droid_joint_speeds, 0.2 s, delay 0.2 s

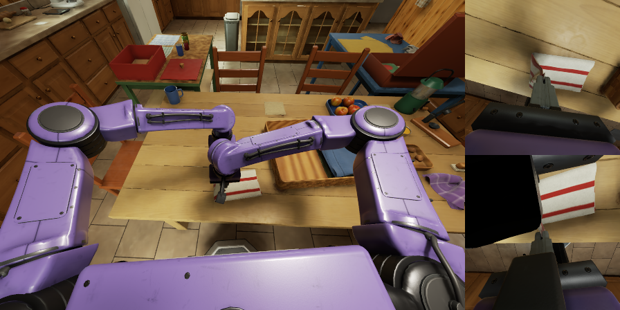R joints 97 23 78 119 -68 -90 122, 362 12 151, 9 7 -99, 3 -100 -7, 3. L joints 105 15 66 91 -44 -91 -83, 465 18 150, -9 7 -99, 1 -100 -7, 3. Torso joints 740. Base. Camera 122 -4 685, 57 -4 -82, -6 -100 0

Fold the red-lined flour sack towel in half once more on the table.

[-0.05, -0.18, 0.04, -0.14, -0.01, 0.01, -0.12, 0.98, 0.08, 0.22, -0.09, 0.19, -0.02, 0.05, 0.09, 0.99, -0.001, 0.000, 0.000, -0.18]
